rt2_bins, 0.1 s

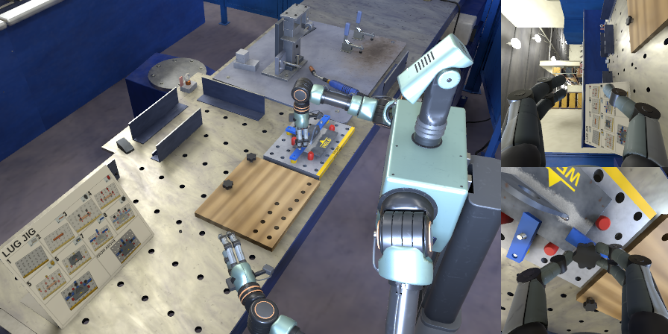R 450 -505 80, 0 0 -100, -43 90 1, 30, tips 0 -24 144, 12 23 146, -12 23 146. L 500 199 256, 65 -76 2, 5 2 -100, 55, tips 0 37 145, 12 -35 146, -12 -35 146. Base. Camera 168 953 1283, 24 -70 -67, -96 -29 -3

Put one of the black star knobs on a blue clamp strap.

0 128 127 127 128 128 128 224 128 128 128 128 128 128 128 128 128 128 128 128 128 128 128 143 128 128 128 128 128 128 128 128 128 128 128 128
